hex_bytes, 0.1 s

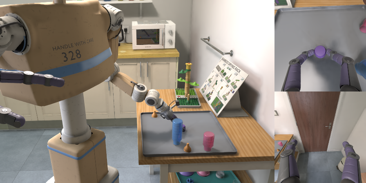R -161 155 357, 95 29 -8, -8 -1 -100, 126, tips 0 -74 146, 0 74 147. L 223 682 1145, 67 74 2, 3 0 -100, 30, tips 0 24 146, 0 -23 146. Base. Camera 713, -1 38 92, 100 2 0

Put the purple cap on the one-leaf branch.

7FE8047FF8008008000008008008008008008008747857B5800800800E2C800800800800800800800800800
